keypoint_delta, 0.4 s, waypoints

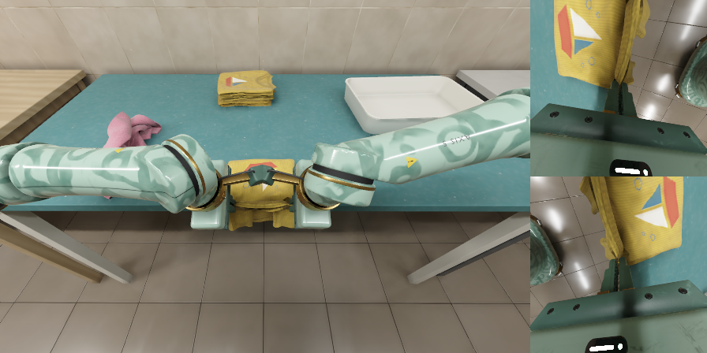R 64 373 245, -13 92 38, 1 -38 92, 4. L -74 371 242, 14 92 38, 0 38 -92, 4. Base. Head 0 49. Camera 418, 0 75 66, 100 0 0

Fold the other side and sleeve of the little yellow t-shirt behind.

R500490507500499502500503494 L500490508500499502500503493 B500500500 E500500
